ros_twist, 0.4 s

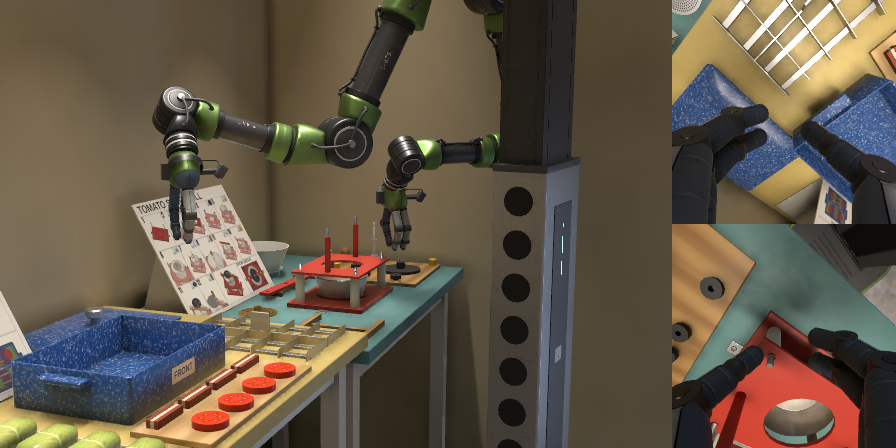R 273 -75 131, -2 0 -100, -79 61 1, 37, tips 0 -26 144, 12 28 146, -12 28 146. L 353 631 253, 0 0 -100, -79 61 0, 27, tips 0 23 145, 12 -21 147, -12 -21 147. Base. Camera -733 1902 536, 50 -85 -16, -86 -51 0

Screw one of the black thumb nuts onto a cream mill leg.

right_twist: {linear: {x: 0.079, y: -0.161, z: -0.100}, angular: {x: 0.00, y: -0.01, z: 0.08}}
right_gripper: {position: 0.042}
right_thumb: {thumb_x: 0.000, thumb_y: -0.027, thumb_z: 0.010}
right_index: {index_x: 0.000, index_y: 0.018, index_z: 0.007}
right_middle: {middle_x: 0.000, middle_y: 0.018, middle_z: 0.007}
left_twist: {linear: {x: 0.000, y: 0.000, z: 0.000}, angular: {x: 0.00, y: 0.00, z: 0.00}}
left_gripper: {position: 0.027}
left_thumb: {thumb_x: 0.000, thumb_y: 0.000, thumb_z: 0.000}
left_index: {index_x: 0.000, index_y: 0.000, index_z: 0.000}
left_middle: {middle_x: 0.000, middle_y: 0.000, middle_z: 0.000}
cmd_vel: {linear: {x: 0.000, y: 0.000}, angular: {z: 0.000}}
